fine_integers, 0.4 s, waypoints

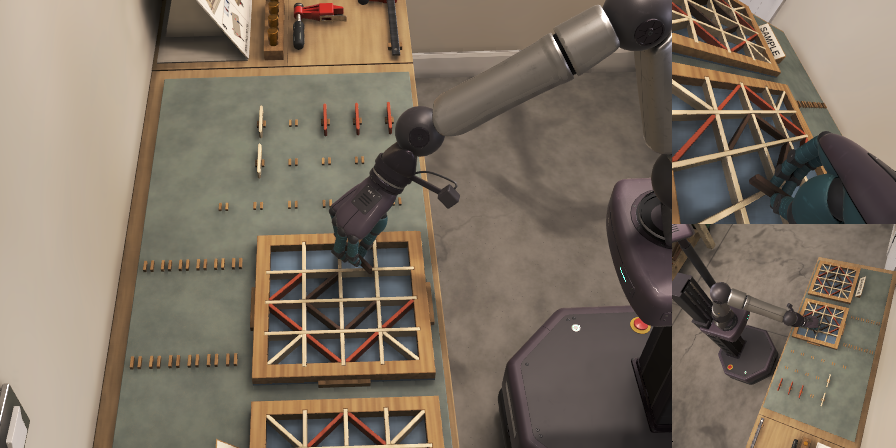R 613 92 69, 9 -5 -99, 78 63 4, 1, tips 15 40 124, 24 56 125, 6 56 125, -10 43 56, -22 42 51. Base. Camera 658 1020 1254, -1 -64 -77, -100 3 -2
61304,9176,6881,13110,27411,-28,107,1482,3996,12407,2382,5598,12509,589,5608,12491,-1003,4318,5619,-2191,4198,5074,0,0,0

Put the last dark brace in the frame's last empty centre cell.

61515,12923,6035,11756,27942,-38,0,1615,5502,11862,2260,4894,12259,546,4845,12130,-1014,4349,5618,-2128,4116,5117,9,14,0
